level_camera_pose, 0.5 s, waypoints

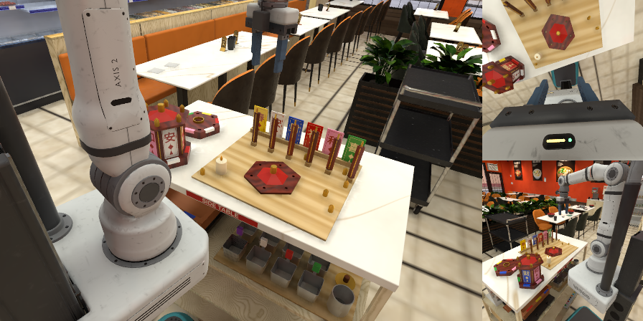R 73 209 694, 1 100 -1, 71 -1 -70, 58. Base. Camera 1528, 3 58 81, 100 -6 0
R518552423501600499571499430058 B500500500

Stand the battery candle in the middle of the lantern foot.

R519551421501600500571499430058 B528501606
